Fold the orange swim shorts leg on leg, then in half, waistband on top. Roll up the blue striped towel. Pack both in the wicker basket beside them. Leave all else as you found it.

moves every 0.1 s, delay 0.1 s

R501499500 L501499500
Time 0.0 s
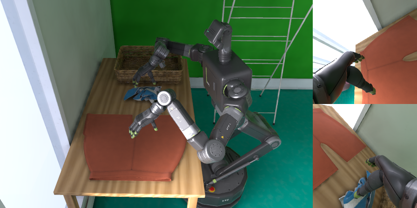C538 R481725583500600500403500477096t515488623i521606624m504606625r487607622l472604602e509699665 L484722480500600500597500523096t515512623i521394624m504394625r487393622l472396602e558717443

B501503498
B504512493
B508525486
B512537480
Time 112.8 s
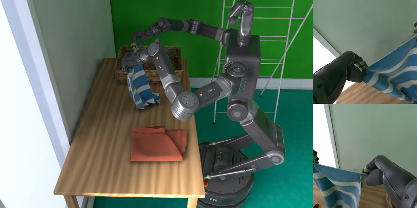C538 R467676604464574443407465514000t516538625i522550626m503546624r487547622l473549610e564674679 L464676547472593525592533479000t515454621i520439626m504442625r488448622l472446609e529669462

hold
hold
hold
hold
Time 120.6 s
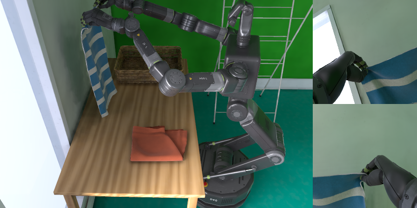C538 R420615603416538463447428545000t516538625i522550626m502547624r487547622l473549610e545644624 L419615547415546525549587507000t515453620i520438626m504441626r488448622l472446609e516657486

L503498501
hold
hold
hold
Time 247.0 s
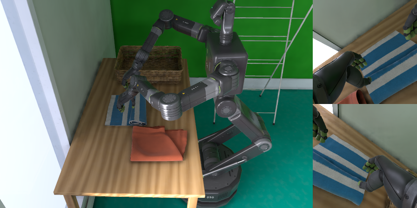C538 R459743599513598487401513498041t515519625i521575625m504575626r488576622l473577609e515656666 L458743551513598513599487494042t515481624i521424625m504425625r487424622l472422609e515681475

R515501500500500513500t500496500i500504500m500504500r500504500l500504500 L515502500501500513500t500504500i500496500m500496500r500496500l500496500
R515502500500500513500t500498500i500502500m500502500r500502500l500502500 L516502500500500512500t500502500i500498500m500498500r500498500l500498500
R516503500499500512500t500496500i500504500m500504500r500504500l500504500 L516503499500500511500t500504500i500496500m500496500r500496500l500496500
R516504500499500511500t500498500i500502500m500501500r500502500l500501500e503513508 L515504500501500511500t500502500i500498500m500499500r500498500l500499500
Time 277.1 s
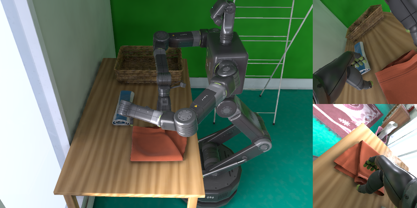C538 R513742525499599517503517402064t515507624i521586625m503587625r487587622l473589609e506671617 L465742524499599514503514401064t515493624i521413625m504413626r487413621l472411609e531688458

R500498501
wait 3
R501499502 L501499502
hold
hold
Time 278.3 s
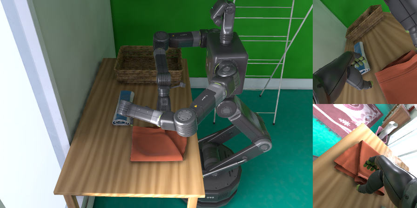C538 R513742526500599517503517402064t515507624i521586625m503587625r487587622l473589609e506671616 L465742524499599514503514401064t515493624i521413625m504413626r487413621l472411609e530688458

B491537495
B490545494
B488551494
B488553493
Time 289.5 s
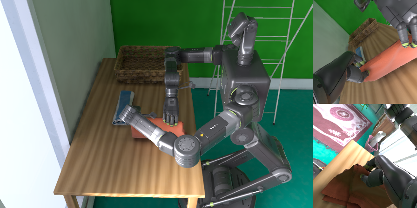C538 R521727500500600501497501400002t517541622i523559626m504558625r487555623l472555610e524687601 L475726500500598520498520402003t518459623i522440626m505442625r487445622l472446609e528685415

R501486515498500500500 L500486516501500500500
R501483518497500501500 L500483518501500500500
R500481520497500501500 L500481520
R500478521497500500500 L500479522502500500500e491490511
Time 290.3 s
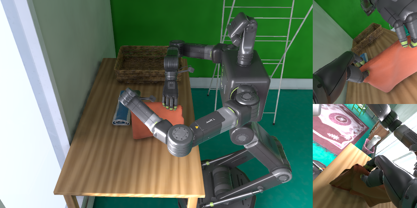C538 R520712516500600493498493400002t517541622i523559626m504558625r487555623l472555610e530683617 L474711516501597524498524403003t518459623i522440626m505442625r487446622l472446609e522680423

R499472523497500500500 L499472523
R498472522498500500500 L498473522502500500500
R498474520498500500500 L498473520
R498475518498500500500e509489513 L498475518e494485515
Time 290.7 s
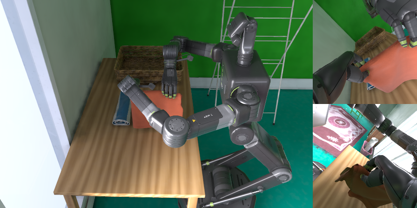C538 R519700525500599489498489401002t517541622i523559626m504558625r487555623l472555610e535679625 L473700526501597526498526404003t518459623i521440626m505442625r487446622l472446609e518675431

R498476516498500500500 L498476516501500501500
R498478514 L498478514
R499481512499500500500 L498481511
R500485509 L498485509501500500500
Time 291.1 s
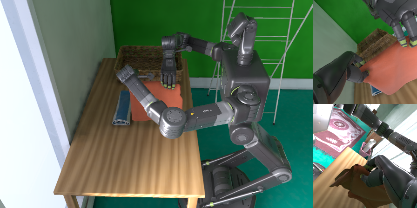C538 R518691532500599487498487401002t517541622i523559626m504558625r487555623l472554610e539675630 L472691532501596527498527404003t518459623i521440626m505442625r487446622l472446609e515670437

R500491505 L499491505
hold
hold
hold
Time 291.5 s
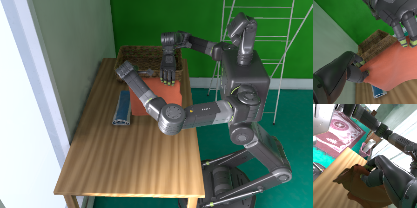C538 R517689534500599486498486401002t517541622i523559626m504558625r487555623l472554610e540674631 L471688534501596527498527404003t518459623i521440626m505442625r487446622l472446609e514668440

hold
hold
hold
hold
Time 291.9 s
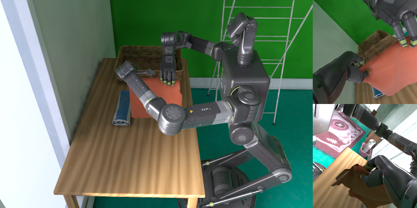C538 R517689534500599486498486401002t517541622i523559626m504558625r487555623l472554610e540674631 L471688534501596528498528404003t518459623i521440626m505442625r487446622l472446609e514668440

hold
hold
hold
hold
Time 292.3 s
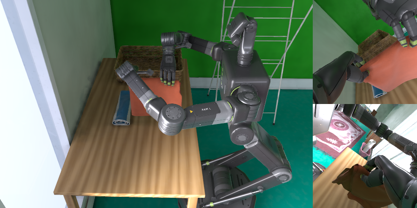C538 R517689534500599486498486401002t517541622i523559626m504558625r487555623l472554610e540674631 L471689534501596528498528404003t518459623i521440626m505442625r487446622l472446609e514668440

hold
hold
hold
hold
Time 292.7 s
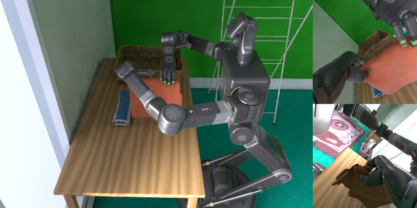C538 R517689534500599486498486401002t517541622i523559626m504558625r487555623l472554610e540674631 L471689534501596528498528404003t518459623i521440626m505442625r487446622l472446609e514668440

hold
hold
hold
hold
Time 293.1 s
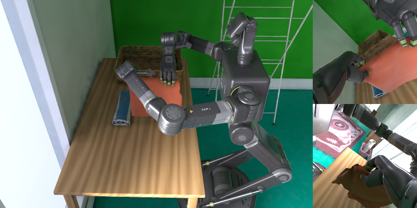C538 R517689534500599486498486401002t517541622i523559626m504558625r487555623l472554610e540674631 L471689534501596528498528404003t518459623i521440626m505442625r487446622l472446609e514668440

hold
hold
hold
hold
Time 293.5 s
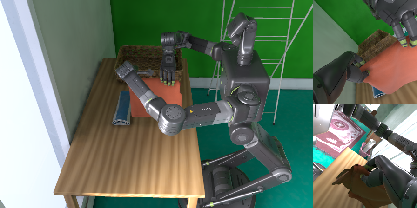C538 R517689534500599486498486401002t517541622i523559626m504558625r487555623l472554610e540674631 L471689534501596528498528404003t518459623i521440626m505442625r487446622l472446609e514668440

hold
hold
hold
hold
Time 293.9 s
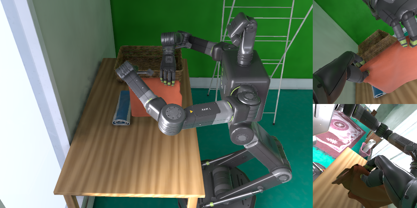C538 R517689534500599486498486401002t517541622i523559626m504558625r487555623l472554610e540674631 L471689534501596528498528404003t518459623i521440626m505442625r487446622l472446609e514668440

hold
hold
R499492500499500500500 L499493498
R496486501499499500500 L497487497501499500500
R493482501499498500500 L495483496501498500500
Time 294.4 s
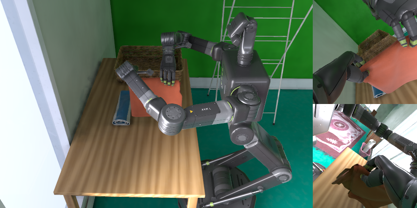C538 R517688534500599486498486401002t517541622i523559626m504558625r487555623l472554610e540674631 L471688534501596527498528404003t518459623i521440626m505442625r487446622l472446609e514668440

R491481502499497500500 L494482496501498500500
R489479503499497500500m500491496 L491480496501497501500
R487478505499497501500 L490479497501496501500
R485478506499496501500 L488479498501496500500e501486505
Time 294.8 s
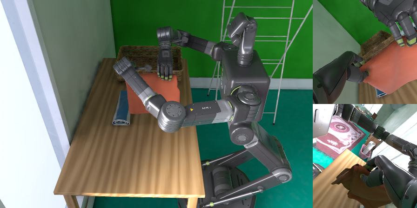C538 R514682535501599485501485401002t518541622i523559626m504558625r487554623l472554610e538672629 L469682533500596529500529404003t518459623i521440626m505442625r487446622l472446609e514665441

R484479507499495500500 L487481498501495500500e499487508
R483482508499494500500 L486482499501494501500e499490508
R482484509499494500500 L485483499502494501500e499491508
R481488511499493500500 L484487500502493501500
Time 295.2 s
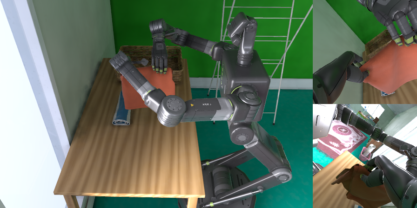C538 R506672538501599483508483402002t518541622i523559626m504558625r487554623l472554610e535669625 L462673532497595530508530405003t518459623i521440626m505442625r487446622l472446609e514660443

R481489512498493500500 L483489500501493500500
R481492513498493500500 L483490502501492500500
R482493513499493500500 L483491503502492501500
R483494513499492500500e494493490 L484493504502491501500
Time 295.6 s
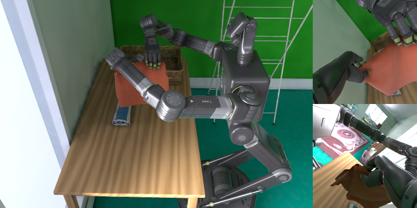C538 R499669542504598481517481403002t518541622i523559626m504558625r487554623l472554610e532668621 L455669532495595531516532406003t518459623i521440626m505442625r487446622l472446609e513657447

R485495512499493500500 L485495503501492501500
R487497511500494500500i497480492 L488496503501493501500
R490497510500495500500 L490497503501494501500
R495498505 L494498501
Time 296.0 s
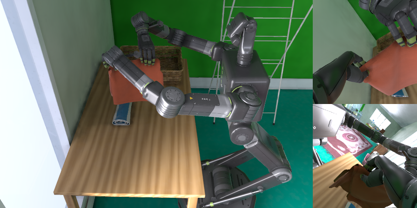C538 R491667548506598480527479406002t518541622i523559626m504558625r487554623l472554610e530666617 L448667534491594532526534409003t517459623i521440626m505442625r487446622l472446609e513656451

R499498502500499501500
Rr500497499
hold
R502499499500500500500
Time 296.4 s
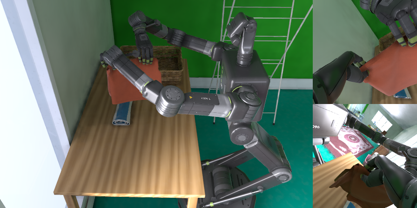C538 R489667550506598480530479407002t517541622i521560626m504557625r487554623l472554610e529665616 L445667535489594532529534411003t517459623i522440626m505442625r487446622l472446609e513655452

hold
hold
Rt502526487
hold
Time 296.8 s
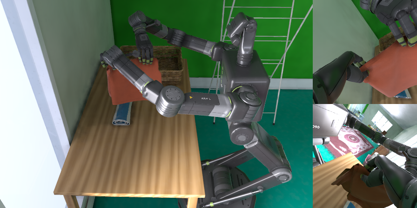C538 R489667550507598480530479407002t517541622i521560626m504557625r487553623l472554610e529665616 L445667535489594532529534411003t517459623i522440626m505442625r487446622l472446609e513655452

hold
hold
hold
hold
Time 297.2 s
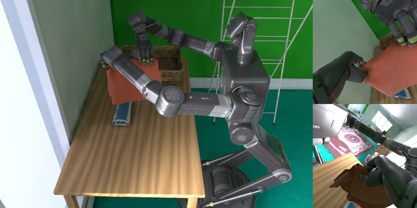C538 R489667550507598480530479407002t518542622i521560626m504557625r487553623l472554610e529665616 L445667535489594532529534411003t517459623i522440626m505442625r487446622l472446609e513655452

hold
hold
hold
hold
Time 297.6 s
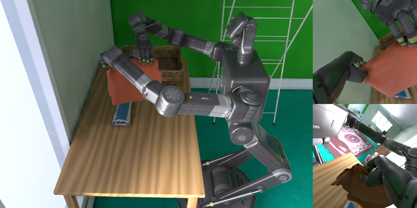C538 R489667550507598480530479407002t518542622i521560626m504557625r487553623l472554610e529665616 L445667535489594532529534411003t517459623i522440626m505442625r487446622l472446609e513655452

hold
hold
hold
hold
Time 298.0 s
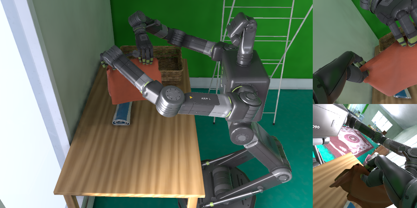C538 R489667550507598480530479407002t518542622i521560626m504557625r487553623l472554610e529665616 L445667535489594532529534411003t517459623i522440626m505442625r487446622l472446609e513655452

hold
hold
hold
hold
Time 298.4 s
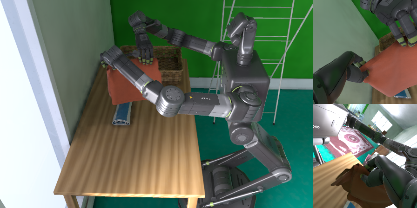C538 R489667550507598480530479407002t518542622i521560626m504557625r487553623l472554610e529665616 L445667535489594532529534411003t517459623i522440626m505442625r487446622l472446609e513655452

hold
hold
hold
hold
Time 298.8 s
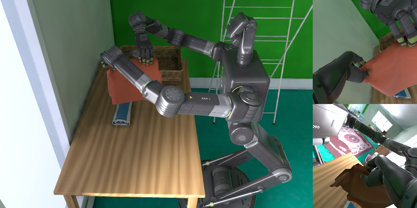C538 R489667550507598480530479407002t518542622i521560626m504557625r487553623l472554610e529665616 L445667535489594532529534411003t517459623i522440626m505442625r487446622l472446609e513655452

hold
B501496498
B503489495
B506480492
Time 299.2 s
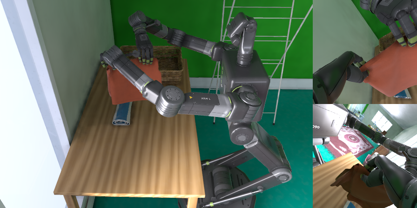C538 R489667550507598480530479407002t518542622i521560626m504557625r487553623l472554610e529665617 L445667535489594533529535411003t517459623i522440626m505442625r487446622l472446609e513655452

B508473489
R500499506 B510467487
B512460484
B513453481
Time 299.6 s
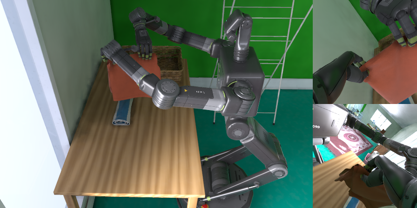C538 R488667562506598480528479406002t517542622i521560626m504557625r487553623l472554610e530665630 L444667549490594533527535410003t517459623i522440626m505442626r487446622l472446609e508655467

B514449479
B516445478
B517441476
B517437475
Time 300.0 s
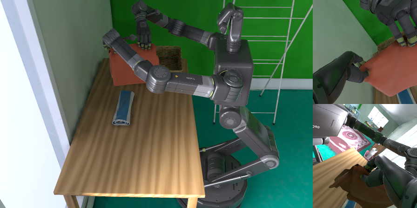C538 R486667595505598480521479405002t517542622i521560626m504557625r487553623l472554610e533665657 L442667584492594534521534408003t518459623i522440626m505442626r487446622l472446609e501655495

B518436474
B518435474
L502498500 B518436473
B518436474
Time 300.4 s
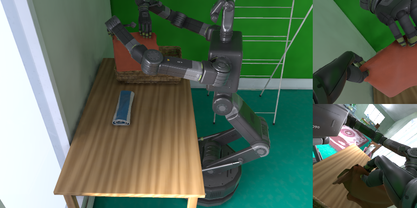C538 R487667633503598479514479403002t517542622i521560626m504557625r487553623l472554610e538665691 L442667626495594534514534407003t518459623i522440626m505442625r487446622l472446609e494655532

B517437474
B517439475
B516444477
B515448479
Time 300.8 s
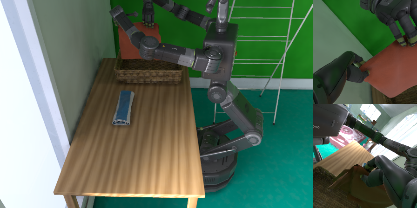C538 R490667665502598479507479403002t517542622i521560626m504557625r487553623l472554610e547665724 L445667662497594534507534406003t518458623i521440626m505442625r487446622l472446609e490655568

B513453481
B512459484
B510466486
B508472488
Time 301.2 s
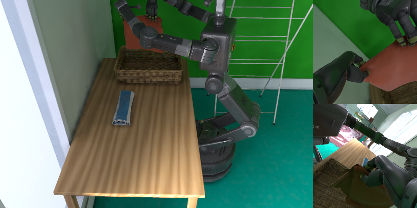C538 R495667695500598479501479402002t517542622i521560626m504557625r487553623l472554610e555665748 L450667694499594534501534406003t518458623i521440626m505442625r487446622l472446609e488655596

B506479491
B504486495
B502494498
hold
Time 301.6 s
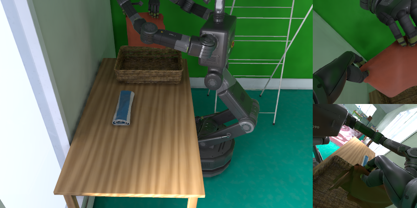C538 R499667711499598479498479402002t517542622i521560626m504557625r487553623l472554610e559665759 L453667712500594534498534406003t518458623i521440626m505442625r487446622l472446609e489655609

hold
hold
hold
hold
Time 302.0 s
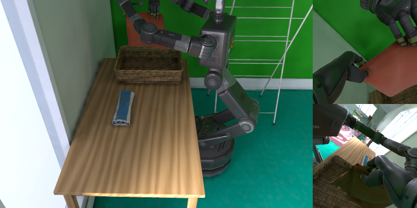C538 R499667710500598479498479402002t517542622i521560626m504557625r487553623l472554610e559665760 L453667711500594535498535406003t518458623i521440626m505442625r487446622l472446609e489655610

hold
hold
hold
hold
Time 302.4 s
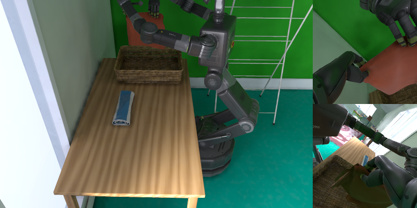C538 R499667711500598479498479402002t517542622i521560626m504557625r487553623l472554610e559665760 L453667712500594534498534406003t518458623i521440626m505442625r487446622l472446609e489655610

L501499499
hold
hold
hold
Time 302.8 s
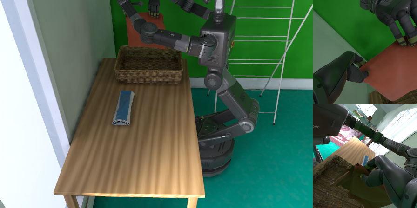C538 R499667711500598479498479402002t517542622i521560626m504557625r487553623l472554610e559665760 L453667712500594534498534406003t518458623i521440626m505442625r487446622l472446609e489655610

R501503502 L502502501
R501507504501500500500 L502506504
R502511506502500500500 L502510507499500500500
R502512507 L501512508
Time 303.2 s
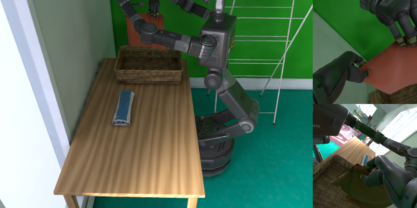C538 R499668711499598479498479402002t517542622i521560626m504557625r487553623l472554610e560666760 L453668712500594534498534406003t518458623i521440626m505442625r487446622l472446609e489656611

R502514508502501500500 L502514509499501500500
R502515508 L502516509
R502517508502500500500 L502517509499500500500
R501519508503500500500 L502519508499500500500
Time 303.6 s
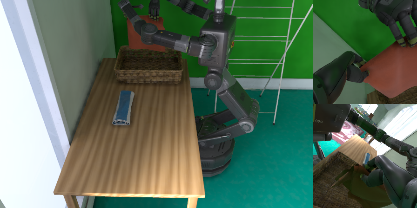C538 R499675715500598482497482402002t517542622i521560626m504557625r487553623l472554610e562669762 L454675717501594533497533406003t518458623i521440626m505442625r487446622l472446609e489659615

R501520508503500500500 L502520508
R502522507503501500500 L501521507499500500500
R502523506503500500500e508508505 L501523507
R501525505503500500500 L502524506499500500500
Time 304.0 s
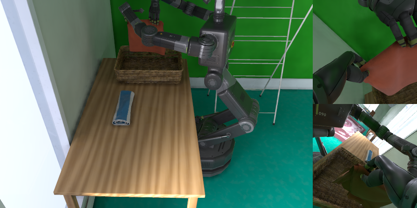C538 R499684719500599486497486401002t517541622i521560626m504557625r487553623l472554610e564674764 L454684720501595531497531405003t518458623i521440626m505442625r487446622l472446609e489663618

R501525505503500500500 L501525505499500500500e501510508
R501526504503500500500 L501525505499500501500e501510508
R501525503503500500500 L501526504499500501500e501511507
R501525502503500500500 L502526503499500500500
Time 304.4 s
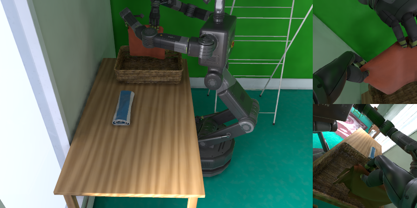C538 R500695722500599490497490401002t517541622i521560626m504557625r487553623l472554610e566677765 L454695723501596529497529404003t518459623i521440626m505442625r487446622l472446609e490668621

R501524500 L501524500499500500500
R501524498502500501500 L501524498499500500500
R501521493502500501500 L500521493499500500500
R500519488502500500500 L500519488498500500500
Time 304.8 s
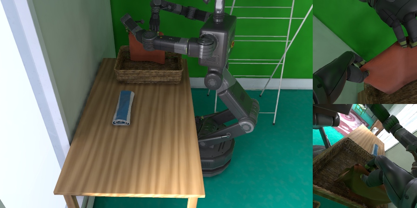C538 R500705723500600492497492400002t517541622i521560626m504557625r487553623l472554610e568682766 L454705725501596528497528404003t518459623i521440626m505442625r487446622l472446609e490673622

R500516486502500500500 L500516485498500501500
R500514485 L501514486498500500500
R501511486501500500500 L501511487
R501510487 L501510487498500500500
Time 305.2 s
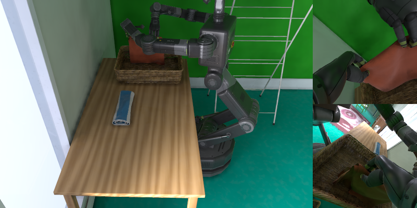C538 R499713719500600495497495400002t517541622i521560626m504557625r487553623l472554610e568686765 L454713720501597525497525403003t518459623i521440626m505442625r487446622l472446609e489677617

R501508488501500500500 L500508487
R501505489 L501505489
R501502492 L501502492499500500500
hold
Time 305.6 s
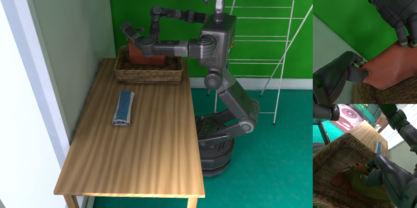C538 R499718714500600496497496400002t517541622i521560626m504557625r487553623l472554610e567688764 L454718715501597523497523403003t518459623i521440626m505442625r487446622l472446609e488679613

hold
hold
hold
hold
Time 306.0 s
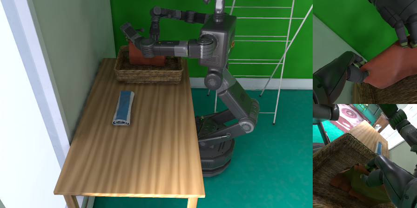C538 R499718713500600496497496400002t517541622i521560626m504557625r487553623l472554610e567688764 L454718714501598522497522403003t518459623i521440626m505442625r487446622l472446609e488679612

R500498498 L500498498
hold
hold
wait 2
R501502495501500500500 L501502495e499499497
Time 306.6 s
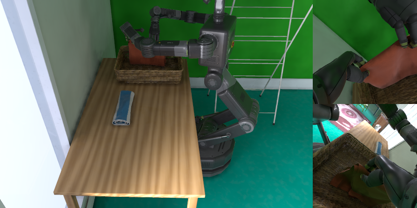C538 R499718713500600496497496400002t517541622i521560626m504557625r487553623l472554610e567688764 L454718714501598522497522403003t518459623i521440626m505442625r487446622l472446609e488679612

R501505490e498499499 L501505490
R501508486502501500500 L500507486
R500509485503501501500 L500510485499500500500
R500512483503500501500 L500512483
